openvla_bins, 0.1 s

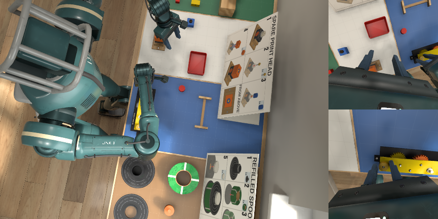R -82 -101 1363, -1 22 98, 16 96 -22, 33. L 39 -292 1288, 27 41 87, -63 76 -17, 54. Base. Camera 1368, 1 -22 -98

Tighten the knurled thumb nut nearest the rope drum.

128 128 128 128 119 87 78 128 128 128 128 128 128 124 128 128 128
